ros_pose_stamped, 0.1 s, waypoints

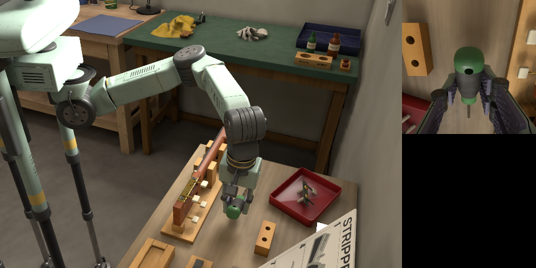R 696 -277 65, 3 9 -100, -96 29 0, 31. Base. Camera 626 -892 689, -3 82 -57, 100 5 3
pose: {position: {x: 0.6961, y: -0.2767, z: 0.0650}, orientation: {x: -0.594, y: 0.803, z: 0.028, w: 0.037}}
gripper: {position: 0.0312}
base: {forward: 0.0000, left: 0.0000, turn_left: 0.000}

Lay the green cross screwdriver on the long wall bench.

pose: {position: {x: 0.6926, y: -0.2869, z: 0.0210}, orientation: {x: -0.596, y: 0.803, z: 0.001, w: 0.001}}
gripper: {position: 0.0444}
base: {forward: 0.0003, left: -0.0004, turn_left: 0.000}
